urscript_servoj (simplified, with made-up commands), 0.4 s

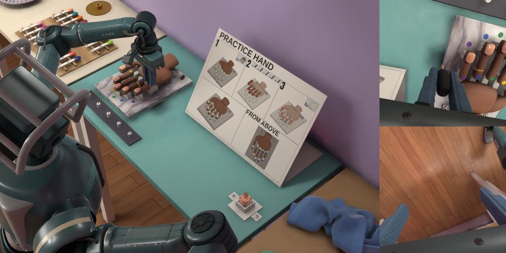R joints 117 28 68 109 65 90 38, 57 -589 950, 0 0 -100, 0 100 0, 110. L joints 94 68 -77 102 -85 106 -129, 431 358 908, 0 0 -100, -26 97 0, 18. Torso joints 246. Base. Camera 32 -912 2045, 27 65 -72, 91 -41 -3
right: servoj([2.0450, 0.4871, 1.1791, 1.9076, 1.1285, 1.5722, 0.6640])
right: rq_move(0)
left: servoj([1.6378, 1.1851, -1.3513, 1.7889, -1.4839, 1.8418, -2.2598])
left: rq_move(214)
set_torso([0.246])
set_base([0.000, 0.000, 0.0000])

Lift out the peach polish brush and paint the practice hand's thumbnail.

right: servoj([2.0450, 0.4866, 1.1781, 1.9069, 1.1281, 1.5728, 0.6645])
left: servoj([1.6768, 1.3819, -1.3927, 1.6316, -1.5380, 1.8609, -2.6226])
left: rq_move(237)
set_base([0.000, 0.000, 0.0001])
